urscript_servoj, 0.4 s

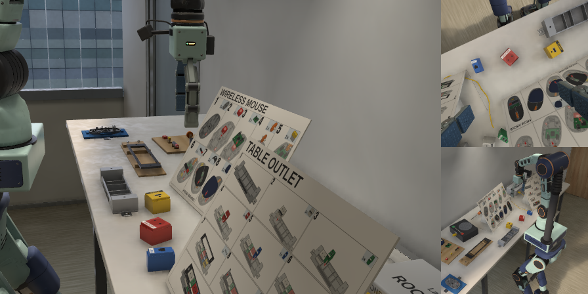R joints 17 8 -2 112 0 61 -19, 412 -132 260, 0 0 -100, 0 100 0, 138. Torso joints 376. Base. Camera 272 -1172 502, 19 94 -27, 98 -19 3
servoj([0.2936, 0.1360, -0.0397, 1.9500, 0.0040, 1.0562, -0.3350])
rq_move(0)
set_torso([0.376])
set_base([0.000, 0.000, 0.0000])

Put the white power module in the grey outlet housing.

servoj([0.2931, 0.1340, -0.0392, 1.9520, 0.0050, 1.0552, -0.3344])
set_base([0.025, -0.035, 0.1061])
